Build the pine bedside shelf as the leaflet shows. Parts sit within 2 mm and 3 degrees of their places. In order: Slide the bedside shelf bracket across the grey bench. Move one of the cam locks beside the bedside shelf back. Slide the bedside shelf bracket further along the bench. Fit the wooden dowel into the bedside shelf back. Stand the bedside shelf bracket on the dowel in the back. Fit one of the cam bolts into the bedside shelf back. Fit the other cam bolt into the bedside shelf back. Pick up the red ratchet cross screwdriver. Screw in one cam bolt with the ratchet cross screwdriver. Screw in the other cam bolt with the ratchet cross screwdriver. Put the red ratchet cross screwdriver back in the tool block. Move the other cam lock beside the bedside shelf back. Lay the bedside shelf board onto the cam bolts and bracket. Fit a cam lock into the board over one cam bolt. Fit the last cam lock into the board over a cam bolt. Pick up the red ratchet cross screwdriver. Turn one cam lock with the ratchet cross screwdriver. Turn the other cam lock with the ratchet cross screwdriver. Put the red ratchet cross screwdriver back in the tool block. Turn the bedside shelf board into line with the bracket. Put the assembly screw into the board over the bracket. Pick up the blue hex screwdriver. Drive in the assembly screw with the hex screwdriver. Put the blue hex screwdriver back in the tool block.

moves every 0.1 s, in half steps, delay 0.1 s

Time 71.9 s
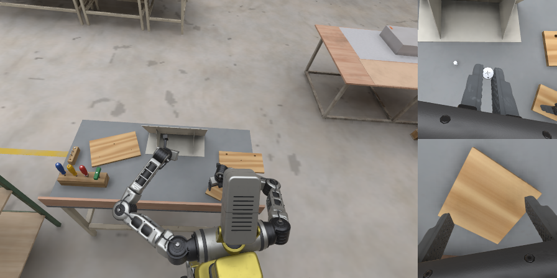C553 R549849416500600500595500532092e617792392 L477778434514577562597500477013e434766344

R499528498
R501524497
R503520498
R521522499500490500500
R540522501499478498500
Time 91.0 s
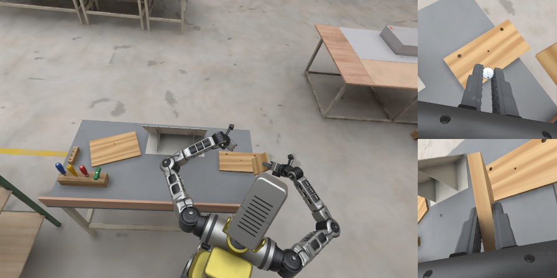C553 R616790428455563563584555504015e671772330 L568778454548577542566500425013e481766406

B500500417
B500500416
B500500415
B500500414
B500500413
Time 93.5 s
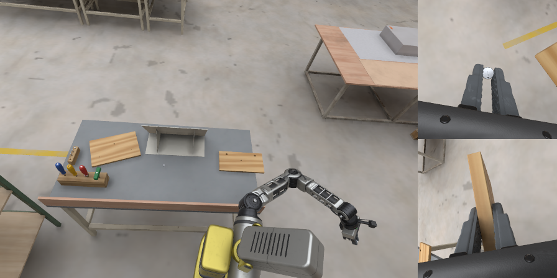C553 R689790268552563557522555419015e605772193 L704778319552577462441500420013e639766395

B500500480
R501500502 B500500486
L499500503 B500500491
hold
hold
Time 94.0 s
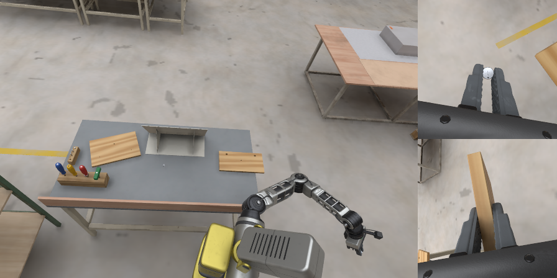C553 R687790259556563553517555418015e598772190 L705778310549577459435500424013e645766389

hold
B501500500
B504500503
B509500507
B514500511
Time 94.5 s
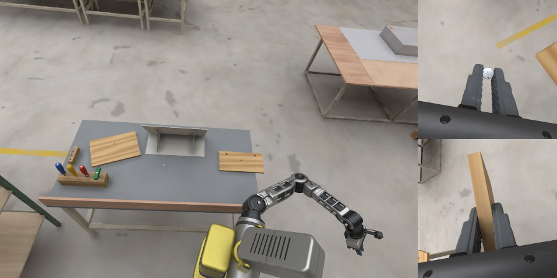C553 R688790259556563554517555418015e599772190 L706778310549577459436500424013e645766389

B519500514
B523500518
B527501522
R501500502 L501500502 B532501525
B536501529
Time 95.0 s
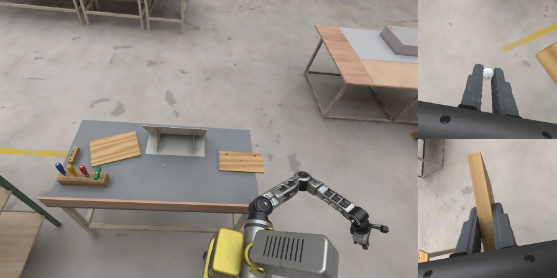C553 R702790266552563557522555419015e616772190 L717778317552577462441500419013e650766392

B540501532
B544501535
B548502538
L501502502 B551502541
B555502543
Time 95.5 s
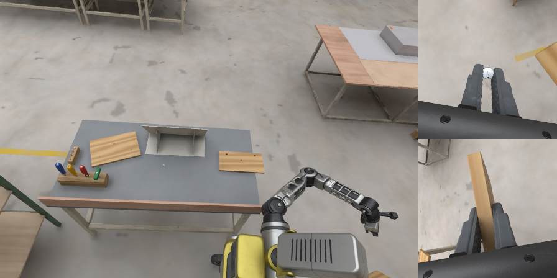C553 R728790280544563563533555423015e651772194 L736778334556577469452500412013e660766399

B558502546
B561503548
R501500502 B563503551
B566503552
B568504554
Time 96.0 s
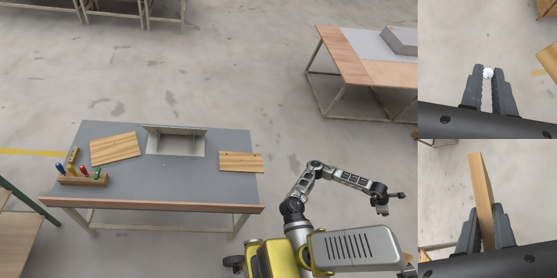C553 R762790307532563570546555430015e700772207 L760778361561577480468500405013e673766410

B570504556
B571504557
B573504558
B574504559
B575504560
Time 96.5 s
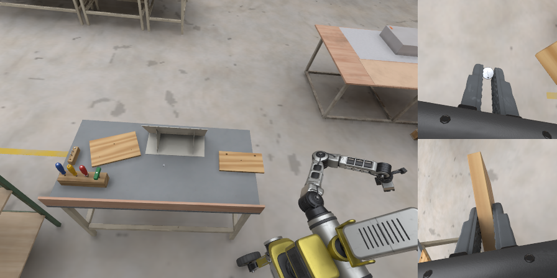C553 R794790345516563576560555441015e755772234 L781778397564577493489500401013e685766427

B575504560
B575504560
B575504559
B575504559
B574504559
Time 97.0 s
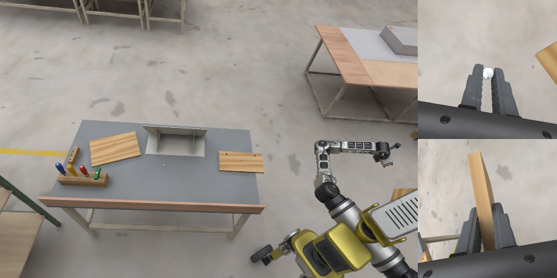C553 R819790391499563577571555456015e805772275 L794778439564577508512500401013e694766447

B573504559
B572504557
B570504556
B568503554
B566503553
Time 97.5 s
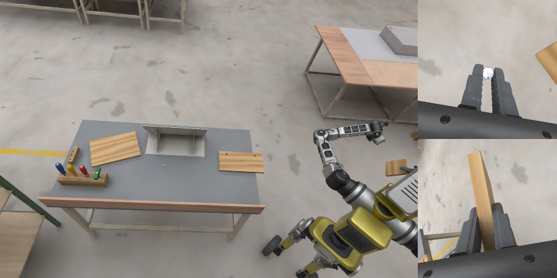C553 R832790440482563575579555473015e844772324 L797778482560577521533500406013e698766468

B564503551
B562503549
B559502546
B555502544
B551502541
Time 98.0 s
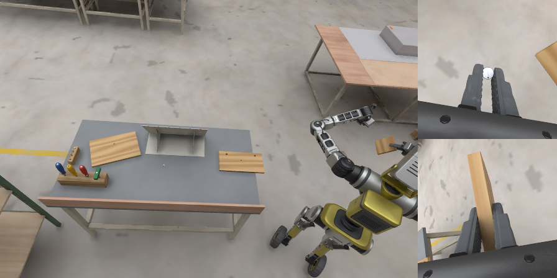C553 R835790484469563571583555488015e869772373 L793778518555577532550500413013e698766486

B548502539
B545502536
B541501532
B537501529
B533501526
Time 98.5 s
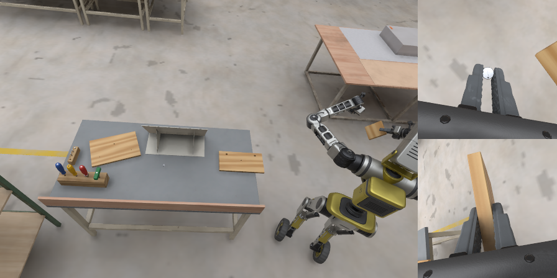C553 R831790516459563566584555499015e881772412 L785778544551577539561500421013e696766500

B528500523
L502500499 B523500519
B519500515
R502498496 B515500511
B510500508
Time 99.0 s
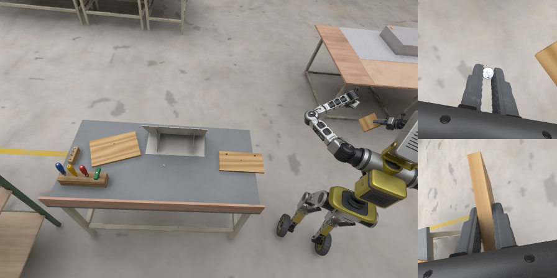C553 R828790532454563562584555506015e885772434 L780778557548577543567500426013e694766507

B505500504
B502500502
B504500504
B509500508
R499502503 B515500512
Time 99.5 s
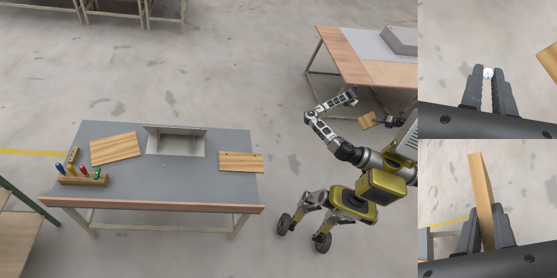C553 R827790536453563562583555507015e886772439 L778778560547577544568500427013e693766509

B520500516
B525501521
B529501525
B533501528
R498500501 B537501532
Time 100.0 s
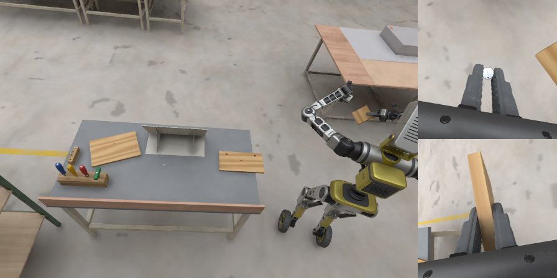C553 R821790552449563558583555513015e887772458 L771778572543577547574500432013e690766514

L500500500 B542501536
B546502539
B550502542
L498500501 B553502546
B556502549
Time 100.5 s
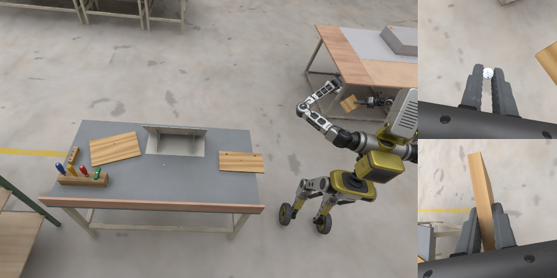C553 R807790581441563550580555525015e886772496 L755778594536577553583500444013e683766524

B560503551
B563503553
R498500501 B565504556
B567504558
B570504560
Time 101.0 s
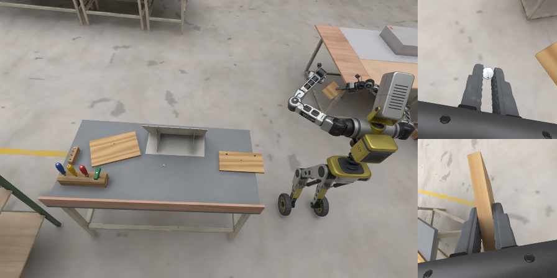C553 R781790618432563537573555541015e876772549 L727778620525577559592500461013e672766537

B571504561
B573504562
B574504563
B575504564
B575504564
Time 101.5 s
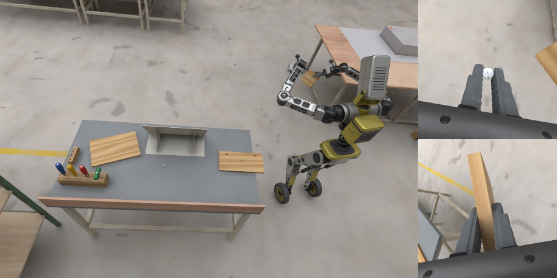C553 R743790653425563520562555557015e851772608 L690778642510577563599500484013e655766548

L499500498 B575505564
B574505564
B574505564
B574504563
B573504562
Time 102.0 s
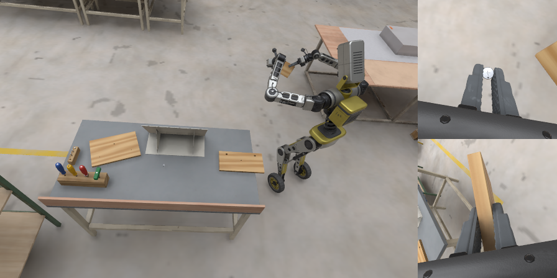C553 R695790678423563502546555570015e811772661 L646778655495577564600500508013e635766556

B571504561
B569504560
B567503558
B564503555
B562503553
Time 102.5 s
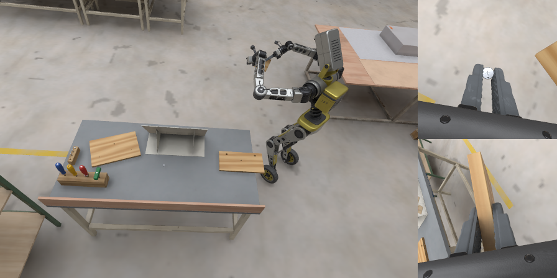C553 R646790692424563484529555578015e763772701 L604778658480577561595500530013e615766559

B559503550
B556503548
B552502545
B549502542
B545501538
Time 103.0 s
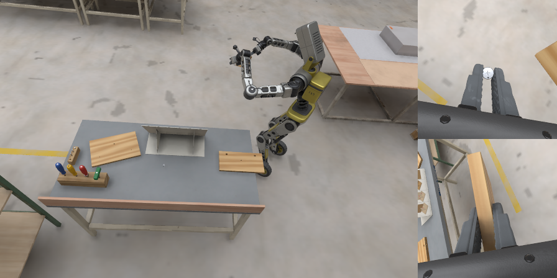C553 R605790694428563471515555583015e717772725 L570778653470577556588500547013e599766557

L500500500 B541501535
B536501532
B532501528
B528501523
R501498502 L501500502 B523500519
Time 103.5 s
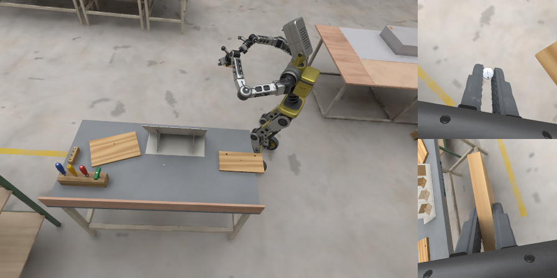C553 R579790691433563462504555584015e684772736 L548778646463577552582500558013e588766555

B518500516
R504498502 L503498501 B513500512
B508500507
B504500503
hold
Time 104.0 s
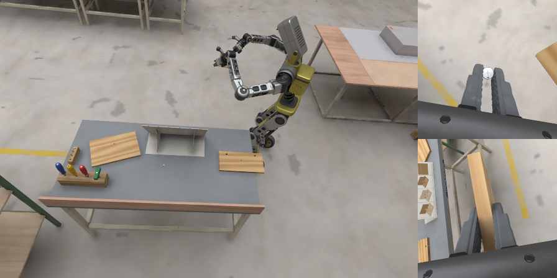C553 R569790690434563459501555584015e670772739 L540778644461577551579500561013e583766554

hold
hold
hold
B503500501
B507500503
B511500505
